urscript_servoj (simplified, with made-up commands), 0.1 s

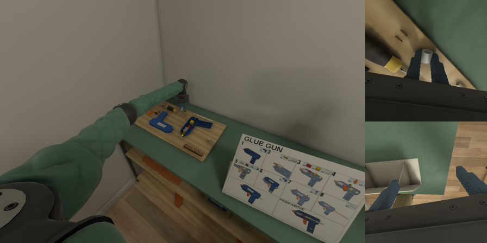R joints 102 81 -89 110 -84 100 -150, 645 -560 1168, 0 0 -100, 0 -100 0, 110. L joints 67 29 -64 51 66 -87 36, 1021 352 828, 0 0 -100, 31 -95 0, 19. Torso joints 711. Base. Head 20 40. Camera 144 26 1480, 71 26 -65, 34 -94 -1
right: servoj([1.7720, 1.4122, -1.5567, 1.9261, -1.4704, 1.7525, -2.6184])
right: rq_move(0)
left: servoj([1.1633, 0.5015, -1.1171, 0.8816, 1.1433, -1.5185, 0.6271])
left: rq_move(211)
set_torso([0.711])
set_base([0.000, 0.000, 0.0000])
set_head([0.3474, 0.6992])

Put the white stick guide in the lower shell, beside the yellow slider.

left: servoj([1.1693, 0.5062, -1.1137, 0.8932, 1.1440, -1.5307, 0.6321])
left: rq_move(225)
